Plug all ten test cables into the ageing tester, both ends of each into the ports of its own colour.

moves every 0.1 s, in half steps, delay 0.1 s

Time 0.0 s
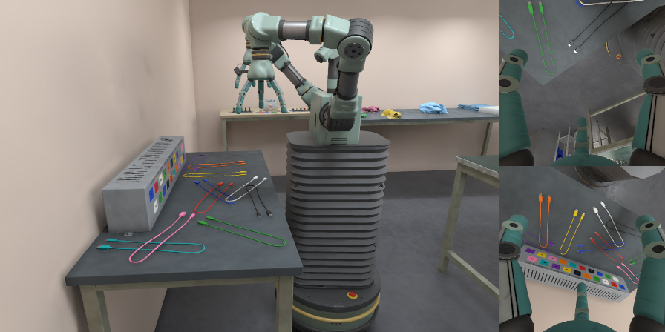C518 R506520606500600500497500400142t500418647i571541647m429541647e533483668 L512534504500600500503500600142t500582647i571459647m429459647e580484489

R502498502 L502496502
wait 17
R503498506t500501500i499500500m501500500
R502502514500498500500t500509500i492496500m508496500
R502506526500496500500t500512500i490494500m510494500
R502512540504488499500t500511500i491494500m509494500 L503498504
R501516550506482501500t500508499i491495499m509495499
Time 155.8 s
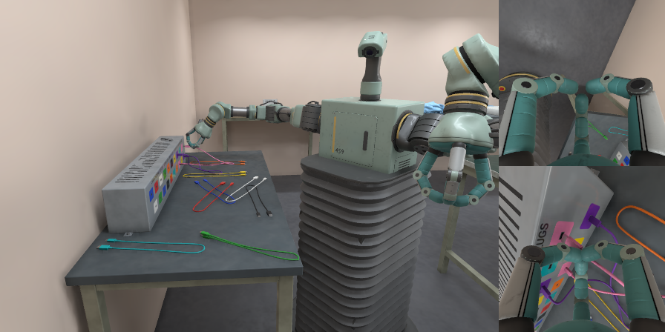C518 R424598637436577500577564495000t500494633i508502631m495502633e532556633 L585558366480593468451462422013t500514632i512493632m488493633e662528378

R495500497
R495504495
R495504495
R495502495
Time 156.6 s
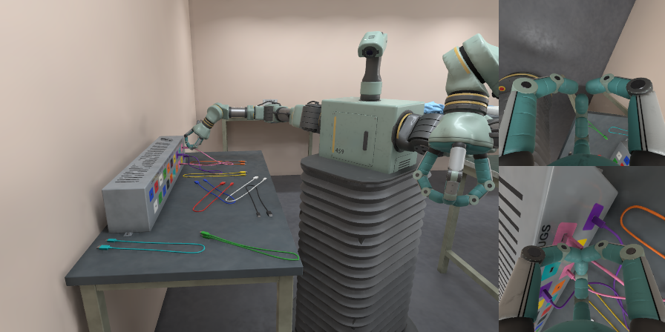C518 R422599636436577500577564495000t500494633i508503631m495502633e530556632 L585558366480593468451462422013t500514632i512493632m488493633e662528378

R490492499m525486472
R490494499
R490494497
R490496497
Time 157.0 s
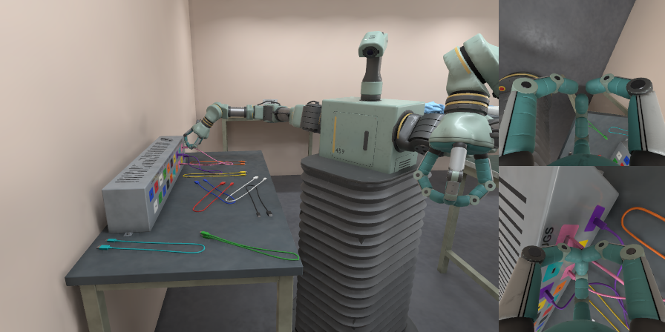C518 R422598637436577501577564495000t500494633i508503631m495503633e529555631 L585558365480593468451462422013t500514632i512493632m488493633e662528378

hold
hold
R488498498
R484498498i476488477
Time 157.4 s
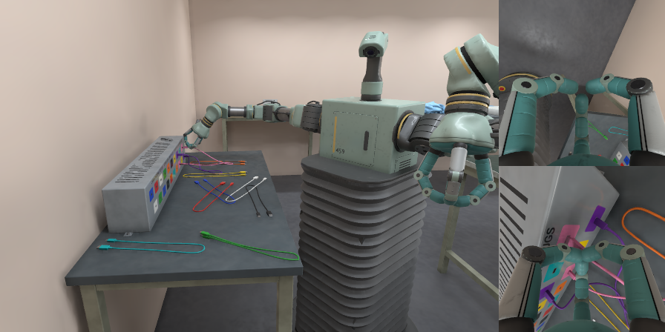C518 R421598637436577501577564495000t500494632i508503631m495503633e529555631 L585558365480593468451462422013t500514632i512493632m488493633e662528378

R479498497
R475496497
R471496496
R467496496e470504486
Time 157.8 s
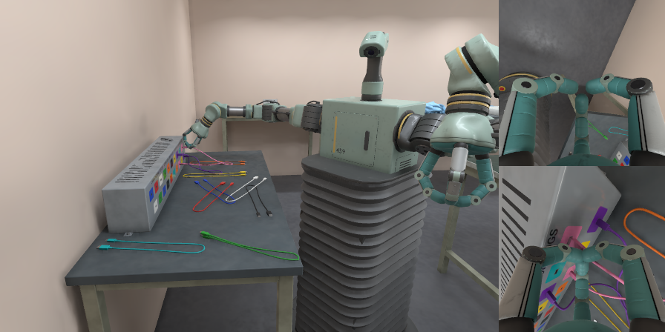C518 R420597636436577501577564494000t500495632i508504631m495504633e527555630 L585558365479593468451462422013t500514632i512493632m488493633e662528378

R469500496
R476504499
R486504498t500517484
R494502499
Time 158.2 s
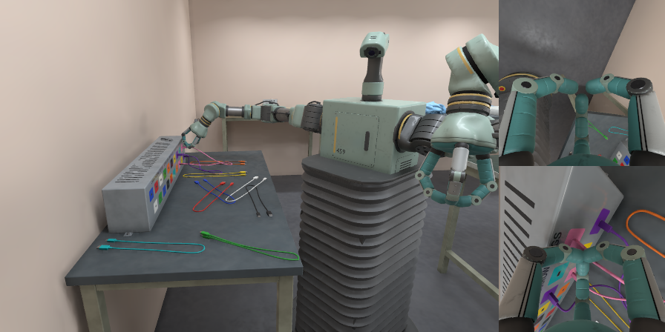C518 R419597637436577500577564494000t500496632i508505631m495504633e526556630 L586558365479593468451462422013t500514632i512493632m488493633e662528378

R500502498
R506502499
hold
hold
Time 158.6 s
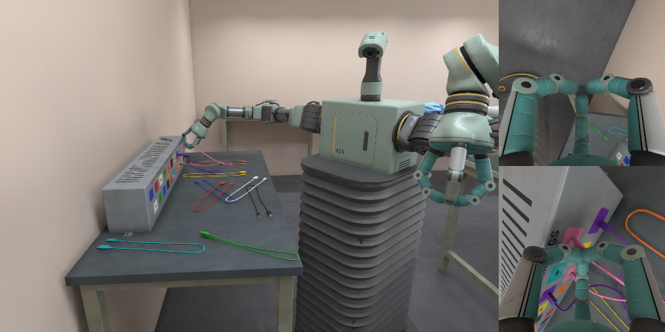C518 R420598636436577500577564495000t500495633i508504631m495504633e528556631 L585558365480593468451462422013t500514632i512493632m488493633e662528378

R500498498
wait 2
R504498499t500515486i478488480m523486476
R508500499t500505492i489494490m511493487
R512500500t500493498i502502499m496502497
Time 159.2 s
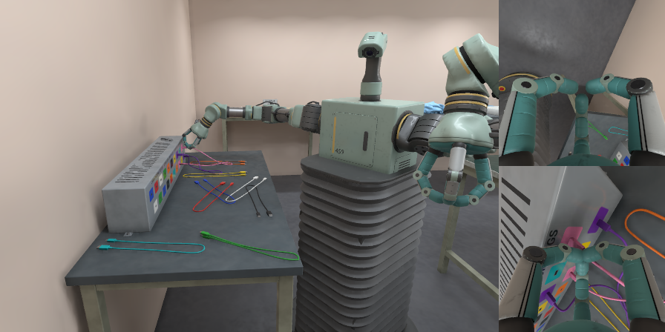C518 R420598636436577500577564495000t500495633i508504631m495503633e528556631 L585558366480593468451462422013t500514632i512493632m488493633e662528378

R514500500t500489500i507505501m491506499
R516496500i508507502m490507500
R518492501i508507503
R518486501i503503501m497502501
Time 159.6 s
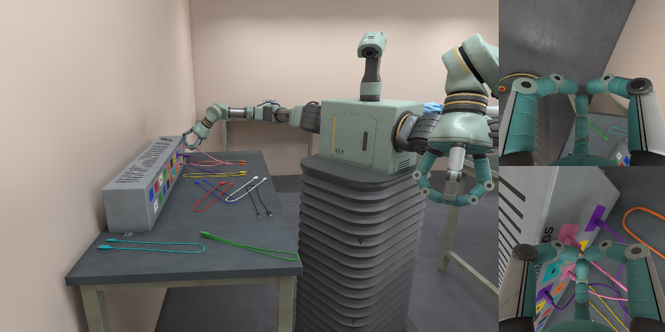C518 R422599636436577500576564495012t500485632i512507632m488507632e530556632 L584558366480593468451462422013t500514632i512493632m488493633e662528378

R520480501t500499500i500500501
R526466496i499499500
R530454486
R532448455500502500500
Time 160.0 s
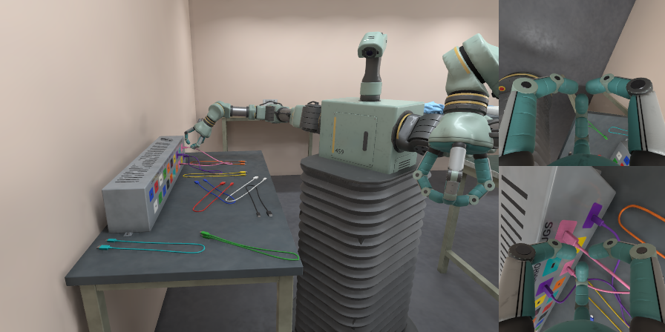C518 R425596636436577500576564495018t500483632i515509633m485509632e533556633 L585558366480593468451462422013t500514632i512493632m488493633e662528378

R529450419500504498500t500502500i497498500m502498500e511486505
R521460386500508498500t500504498i493496496m506496497e494486499
R512470371499512496500t500502500i498499500m502499500e475486491
R505480362501514496500t500505497i493496495m507496495e455484484
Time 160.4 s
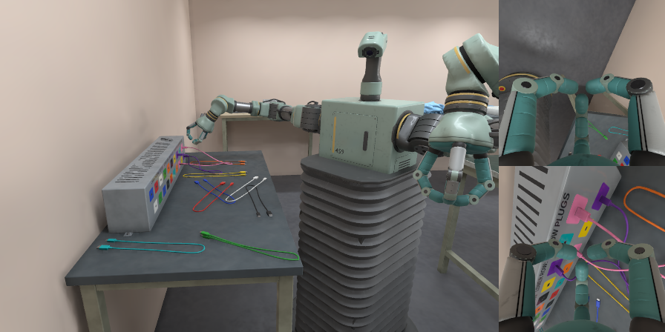C518 R429588625436577502577564493014t500485632i513508632m487507632e536553634 L585558366480593468451462422013t500514632i512493632m488493633e662528378

R501482361501514496500t500499501i502501501m499501501e438482476
R501484363499514496500t500499501i502501501e429484469
R501482363499514496500
R503482362499514496500
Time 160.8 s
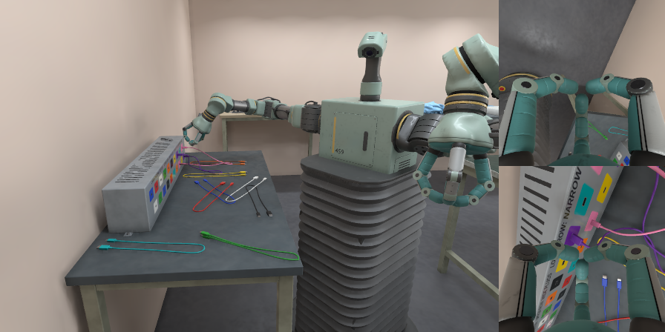C518 R430585602438578508577562487010t500486632i511506631m490506631e527551631 L585558365480593468451462422013t500514632i512493632m488493633e662528378

R501482361499514496500
R501484363499514496500m499500501
R501484361499514496500
R503484362499512496500
